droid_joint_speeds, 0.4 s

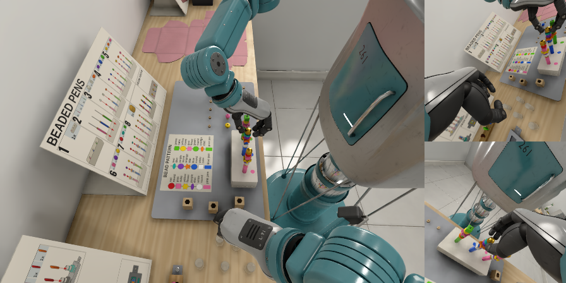R joints 85 -1 -93 69 117 -94 -106, 361 41 175, 0 1 -100, -100 7 0, 18, tips 15 30 124, 24 63 125, 6 64 126. L joints 83 88 -90 130 73 -46 16, 393 311 212, 0 0 -100, -86 51 0, 13, tips 17 -27 106, 17 -66 107, 6 -44 74. Torso joints 360. Base. Camera 438 398 660, 2 -55 -84, -100 -3 -1

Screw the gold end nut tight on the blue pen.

[0.03, -0.33, -0.08, -0.28, -0.22, -0.48, -0.87, 0.91, 0.001, 0.010, -0.001, 0.000, -0.010, 0.000, 0.000, -0.015, -0.002, 0.00, 0.00, 0.00, 0.00, 0.00, 0.00, 0.00, 0.86, 0.000, 0.000, 0.000, 0.000, 0.000, 0.000, 0.000, 0.000, 0.000, 0.000, 0.000, 0.000, 0.000]
